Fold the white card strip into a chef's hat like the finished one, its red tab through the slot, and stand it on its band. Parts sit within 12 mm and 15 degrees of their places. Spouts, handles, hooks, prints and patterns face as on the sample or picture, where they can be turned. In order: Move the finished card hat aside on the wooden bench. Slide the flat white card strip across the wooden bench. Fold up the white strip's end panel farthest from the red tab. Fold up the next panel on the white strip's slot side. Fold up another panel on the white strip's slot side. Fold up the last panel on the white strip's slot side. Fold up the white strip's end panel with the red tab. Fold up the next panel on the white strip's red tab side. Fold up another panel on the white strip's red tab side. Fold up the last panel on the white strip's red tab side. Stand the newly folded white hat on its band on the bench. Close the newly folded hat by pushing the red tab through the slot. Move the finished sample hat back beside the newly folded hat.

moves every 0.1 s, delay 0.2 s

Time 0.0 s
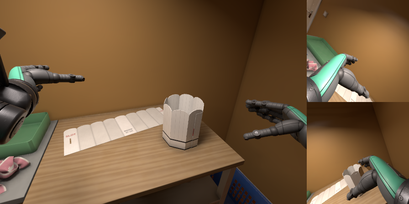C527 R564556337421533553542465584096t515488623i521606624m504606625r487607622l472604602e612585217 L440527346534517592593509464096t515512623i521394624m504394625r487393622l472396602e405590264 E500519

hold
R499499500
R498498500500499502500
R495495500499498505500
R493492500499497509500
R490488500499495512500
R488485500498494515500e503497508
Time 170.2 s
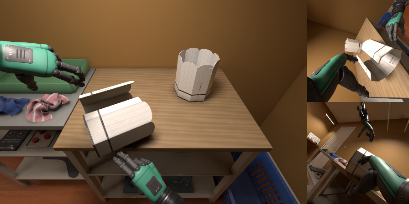C542 R477623306435549558464413533096t515492624i524601625m506605625r490540566l478539560e559604202 L436558333488585552402500478096t515511623i523398625m506395626r490460567l479461561e402475235 E500536

R530485501484498501500t500509500i500489500m500489500 Lt499489500i501511500m500513500
R531483504482497501500t500511500i500488500m500488500 Lt500489500i500513500m500512500
R529483507482497502500t500513500i500488500m500488500 Lt500489500i500512500m500512500
R529483510482498502500i500488500m500488500 Lt500489500i500512500m500512500
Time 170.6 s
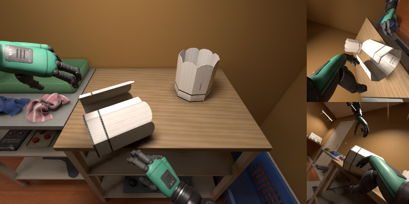C542 R487618305432558545464420548065t515507625i524584626m506590626r490540566l478539560e579601208 L436558333488585552402500478068t515496625i524414625m506411625r490460567l479461560e402475235 E500536

R527484511481498501500t500509500i500495500m500488500 Lt500490500i500505500m500512500
R526484514481498500500t500498500i500499500m500496500 Lt500491500i500505500m500507500
R526484518482498501500t500504499i500496499m500498499r500500499l501500499 Lt500496500i500504500m500505500
R523484521484498501500t500501500i500497500m500497500l501500500 Lt500497500m500503500
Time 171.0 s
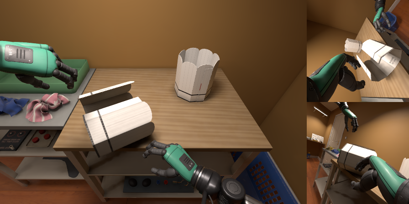C542 R498612307429566525463435566038t515520625i524572626m506574626r490540566l478539560e609584232 L436558333488585552402500478041t515483625i524426625m506426625r490460567l479461560e402475235 E500536

R519484523485498501500t500505500i500498500m500495500 Lt500499500i500501500m500501500
R517484526486498501500t500504500i500499500m500498500 Lt500491498i499504499m500504499r500499498l500500499
R515484527487498502500t500512497i499495499m500495498r500500498l500500498 Lt500499500i500501500m501500500r500499499
R513485527488498502500t500501500i500501500m500499500r500500501l500499500 Lt500492498i500504499m500504499r500499499
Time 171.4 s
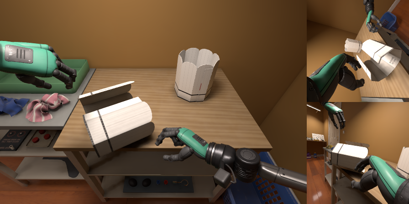C542 R506606315427568506461452578033t515522625i524570625m506571625r490540566l479539560e618564248 L436558333488585552402500478034t515479625i524430625m506429625r490460567l479461560e402475235 E500536

R511486528486498501500r500500501e496472525 Lt500502501i500498501m500499501r500500501
R508487531484497501500l500500501e492477527 Li500498500l500500501
R503490530483497501500i500501500m500501500e488484528 Lt500503501
R497494526482497501500e485492528
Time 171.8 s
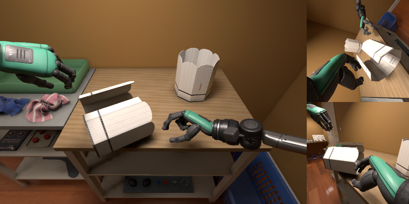C542 R511601326426566489459468585030t515525624i524570625m506569625r490540566l479538560e619551259 L436558333488585552402500478028t515474624i523432625m506431625r490460566l478461559e402475235 E500536

R490498521482497501500e483497527
R486501519482497501500e480502527
R484503515484498501500e480505523
R486504510488499501500e483506518
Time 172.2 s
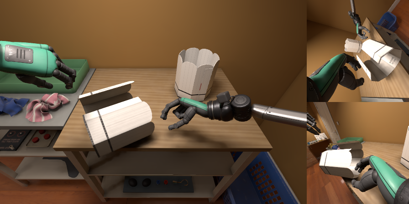C542 R508599335426559468454490588031t515524625i524570625m506570625r490540566l478539560e613546270 L436558333488585552402500478031t515476625i524430625m506430626r490460566l478461560e402475235 E500536

R490503505493499500500e489504511
Re495502505
hold
R500499500
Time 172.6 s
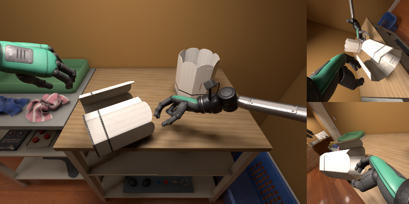C542 R504600339427553458452503588031t515524625i524570625m506570625r490540566l478539560e606549278 L436558333488585552402500478031t515476625i524430625m506430626r490460566l478461560e402475235 E500536

hold
R492504497
R480511491t500501500e494512503
R475515488i500499500m500499500e492516503
R478514489i500501500m501500500e492512504
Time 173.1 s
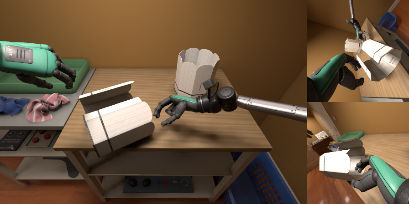C542 R502600338427553458452503588031t515524625i524570625m506570625r490540566l478539560e605549279 L436558333488585552402500478031t515476625i524430625m506430626r490460566l478461560e402475235 E500536

R483511491t500505500i500496500m500495500e493506504
R489509493e495504503
R493504496t500505500i500496500m500495500
Rt499503500i500496500m500496500
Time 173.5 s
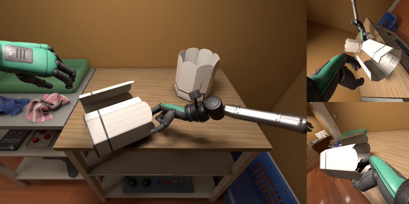C542 R493606334427553458452503588029t515526625i524570625m507569625r490540566l478539560e602554280 L436558333488585552402500478031t515476625i524430625m506430626r490460566l478461560e402475235 E500536

Rt499500500i500498500m500499500
R501500500t500507498i500497499m500497499r500500499l500500499
Rt500503500i500498500m500497500r500500499l501500500
Rt500504500i500497500m500496500r501500500
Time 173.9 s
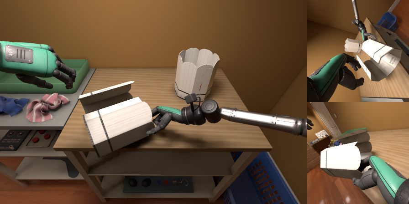C542 R491607333426553458452503588018t515530625i524564625m506563625r490540566l478539560e601554281 L436558333488585552402500478031t515476625i524430625m506430626r490460566l478461560e402475235 E500536

Rt500502501i500497501m500496501r500500501
Rt500504500i500496500m500495500
Rt500504500i500496500m500495500
Rt500505500i500495500m500495500
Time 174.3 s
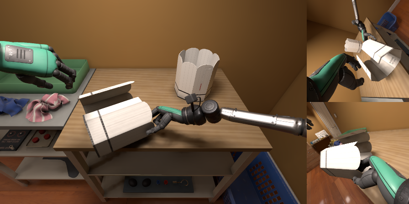C542 R492607333426553458452503588010t515535624i524561625m506559625r491540566l479539560e601555281 L436558333488585552402500478031t515476625i524430625m506430626r490460566l478461560e402475235 E500536

Rt500504500i500495500m500495500
Rt500505500i500495500m500496500
Rt500500499i500495500m500500499
Rt501511496i499496498m499495497r500500498l500500499
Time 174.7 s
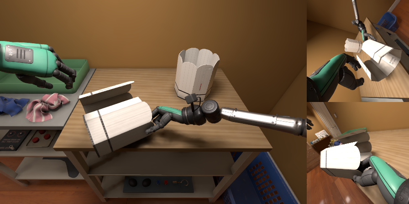C542 R492607333426553458452503588001t515539625i524556626m506554626r490540566l479539560e601555281 L436558333488585552402500478031t515476625i524430625m506430626r490460566l478461560e402475235 E500536

Rt502520491i498493496m499490494r500500497l500500497
Rt503527488i497491495m499487494
Rt503525489r500500497l501500497
Ri498489495r500500497
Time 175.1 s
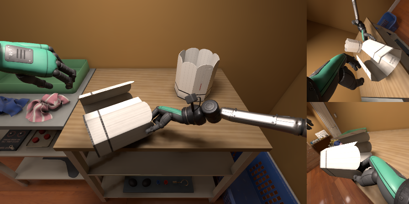C542 R492607333426553458452503588000t515541624i524553625m506553625r490540565l479539559e601555281 L436558333488585552402500478031t515476625i524430625m506430626r490460566l478461560e402475235 E500536

Rm498488493l501501498
Rr500500497l500500498
hold
Ri497490496r500501497l500500498
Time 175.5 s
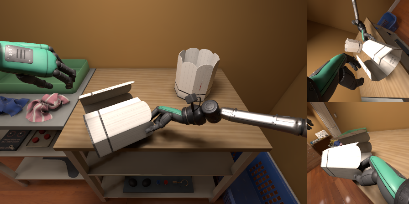C542 R492607333426553458452503588000t516542624i524553625m508552625r490540561l479539555e601554281 L436558333488585552402500478031t515476625i524430625m506430626r490460566l478461560e402475235 E500536

hold
R499496502501499499500
R499489505502497496500r500501498l500501498
R498482508504495492500
R496476512506493490500
